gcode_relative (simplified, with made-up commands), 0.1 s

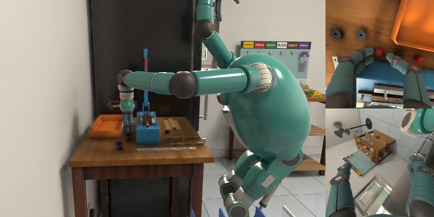R 120 -243 624, -49 -50 -71, 70 26 -66, 126, tips 0 -75 146, 12 74 147, -12 74 147. L 608 209 44, 0 0 -100, 29 -96 0, 29, tips 0 24 146, 12 -22 147, -12 -22 147. Base. Camera 386 1253 381, 6 -97 -21, -100 -7 1

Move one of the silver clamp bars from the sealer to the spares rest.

T2 G91 G1 X-2.1 Y-2.4 Z24.7 A0.0 B0.0 C0.0 S27.3
T2 M100 (middle) 0.0 1.2 0.1
